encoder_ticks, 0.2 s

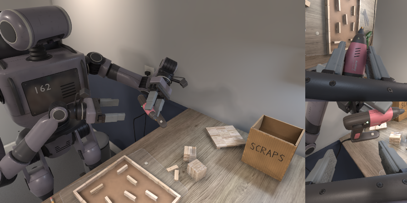R joints 44 9 -49 118 -140 53 17, 409 119 196, 38 90 -19, 90 -41 -12, 82. L joints 54 39 -21 95 -87 84 41, 523 189 210, 31 -78 -54, -11 -59 80, 40. Torso joints 382. Camera 968 -277 612, -60 63 -49, 72 69 0
2546,2155,1488,3393,460,2651,2238,82,2664,2496,1811,3128,1057,3000,2510,40,382

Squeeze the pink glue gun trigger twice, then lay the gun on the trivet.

2545,2159,1490,3398,464,2652,2238,82,2703,2512,1773,3044,1003,3020,2406,30,382
